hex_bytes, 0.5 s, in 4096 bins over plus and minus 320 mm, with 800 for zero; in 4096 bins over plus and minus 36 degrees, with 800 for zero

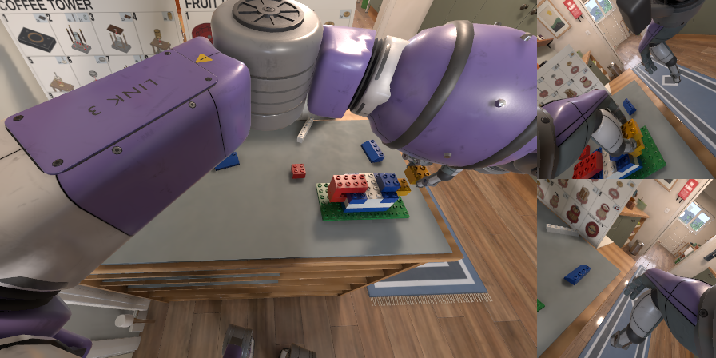R 428 340 345, 0 100 0, -18 0 98, 73, tips 15 3 124, 24 91 125, 6 91 125, -10 40 66. L 289 323 240, 0 100 1, 3 0 -100, 14, tips 15 -27 124, 15 -68 125, 6 -45 63, -10 -42 56. Base. Head 15 55. Camera 435, 0 82 57, 100 0 0

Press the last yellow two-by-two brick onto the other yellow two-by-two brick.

8008008008008008003CB8008008008008008008008008008008008007FA80687C7FF81D81BFFF800800800800800800800800800800800800800800800800800
